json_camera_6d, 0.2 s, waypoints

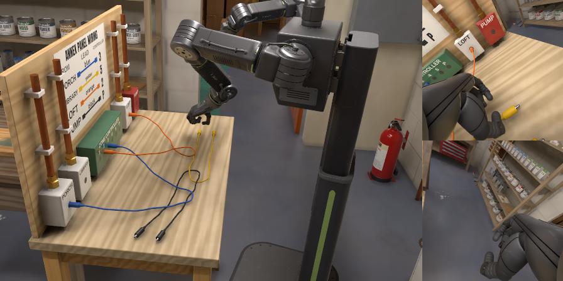R 25 -376 1738, -13 91 40, -64 -39 66, 12, tips 14 22 90, 14 57 92, 5 36 62, -8 33 56, -18 33 50. L -47 -60 1562, -3 82 58, 100 7 -5, 13, tips 14 -22 90, 14 -58 92, 6 -37 62, -8 -34 55, -18 -33 50. Base. Camera 735, 4 -88 -47
{"right": {"position": [0.025, -0.376, 1.738], "rotation": [-0.756, 0.168, -0.632, -0.640, -0.388, 0.663], "gripper": 0.012, "thumb": [0.014, 0.022, 0.090], "index": [0.014, 0.057, 0.092], "middle": [0.005, 0.036, 0.062], "ring": [-0.008, 0.033, 0.056], "little": [-0.018, 0.033, 0.050]}, "left": {"position": [-0.047, -0.060, 1.562], "rotation": [0.087, -0.571, 0.816, 0.996, 0.074, -0.054], "gripper": 0.013, "thumb": [0.014, -0.022, 0.090], "index": [0.014, -0.058, 0.092], "middle": [0.006, -0.037, 0.062], "ring": [-0.008, -0.034, 0.055], "little": [-0.018, -0.033, 0.050]}, "base": [0.000, 0.000, 0.000]}

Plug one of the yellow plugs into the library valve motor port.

{"right": {"position": [0.025, -0.376, 1.738], "rotation": [-0.756, 0.167, -0.632, -0.640, -0.387, 0.663], "gripper": 0.012, "thumb": [0.014, 0.022, 0.090], "index": [0.014, 0.058, 0.092], "middle": [0.005, 0.036, 0.062], "ring": [-0.008, 0.033, 0.056], "little": [-0.018, 0.033, 0.050]}, "left": {"position": [-0.047, -0.059, 1.563], "rotation": [0.087, -0.574, 0.814, 0.996, 0.075, -0.053], "gripper": 0.013, "thumb": [0.014, -0.022, 0.090], "index": [0.014, -0.058, 0.092], "middle": [0.006, -0.037, 0.062], "ring": [-0.008, -0.034, 0.055], "little": [-0.018, -0.033, 0.049]}, "base": [0.000, 0.000, 0.000]}
